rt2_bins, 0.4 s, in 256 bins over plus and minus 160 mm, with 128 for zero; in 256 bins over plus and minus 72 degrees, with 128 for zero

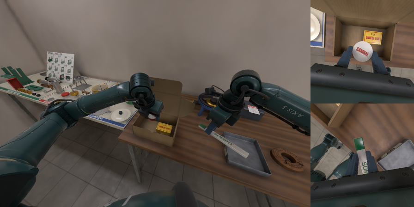R 427 -139 162, 3 11 -99, 76 -65 -5, 21. L 458 111 159, 40 -5 -92, -24 -97 -5, 49. Base. Head 13 37. Camera 114 20 493, 78 17 -60, 22 -98 0

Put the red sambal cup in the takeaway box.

0 128 128 128 128 128 128 209 128 128 128 128 128 128 144 126 163 128 128 128
